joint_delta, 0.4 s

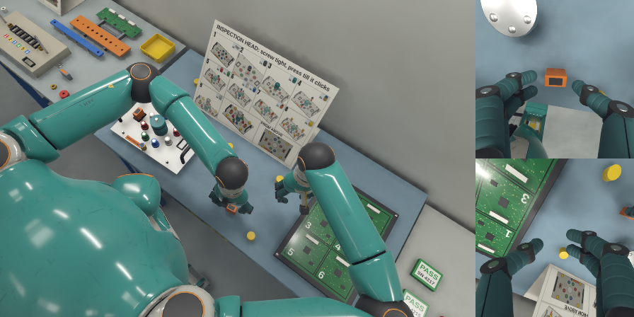R joints 72 72 -57 115 91 -92 -68, 408 -254 122, 0 0 -100, -59 81 -1, 30, tips 0 -24 145, 12 23 147, -12 23 147. L joints 97 13 -82 97 -93 82 23, 301 -122 54, 0 0 -100, 16 -99 0, 46, tips 0 32 145, 12 -31 146, -12 -31 147. Torso joints 486. Base. Camera 99 -273 897, 36 24 -90, 60 -80 2

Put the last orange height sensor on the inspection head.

R500500500500500500500499t500500500i500500500m500500500 L485490484489483486499481t500488500i500511500m500512500 B500500500
